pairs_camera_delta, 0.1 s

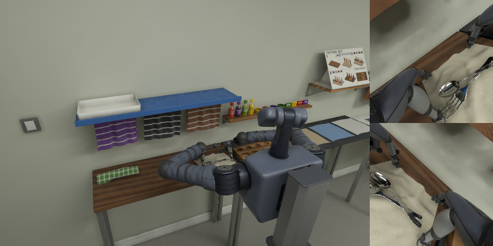R 299 235 1631, -4 91 41, -53 -37 76, 96, tips 16 -13 123, 21 105 124, 3 107 126, -13 107 121, -28 102 104. L 109 272 1561, 14 87 47, 26 43 -86, 96, tips 15 12 123, 24 -106 124, 6 -107 125, -10 -40 66, -22 -39 59. Base. Camera 1816, -1 -89 -45

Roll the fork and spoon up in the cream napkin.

R: position x=-5 y=+5 z=+0 rotation rx=-1.0 ry=+0.2 rz=-0.4 thumb thumb_x=+0 thumb_y=+0 thumb_z=+0 index index_x=+0 index_y=+1 index_z=-1 middle middle_x=+1 middle_y=+2 middle_z=+0 little little_x=+0 little_y=+2 little_z=-1 | L: position x=+5 y=+3 z=+4 rotation rx=-1.0 ry=+0.3 rz=-0.2 thumb thumb_x=+0 thumb_y=+0 thumb_z=+0 index index_x=+0 index_y=+0 index_z=+0 middle middle_x=+0 middle_y=-2 middle_z=+0 ring ring_x=-1 ring_y=+0 ring_z=+0 little little_x=+0 little_y=+0 little_z=+0 | base forward=+0 left=+0 turn_left=+0.0
